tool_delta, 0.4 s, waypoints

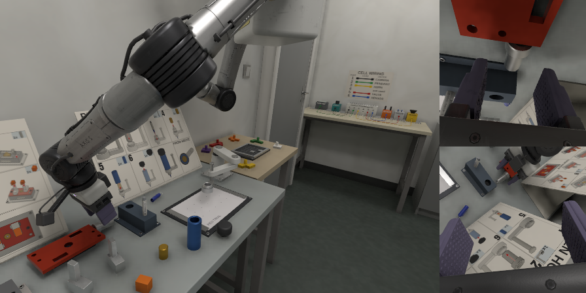R -208 76 757, -13 64 -76, -77 -55 -33, 94. L -276 365 533, 20 94 28, -82 0 57, 50. Base. Camera 418, 2 31 95, 100 -6 0

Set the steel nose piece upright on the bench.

R499500500 L502500506500500500494 B500500500
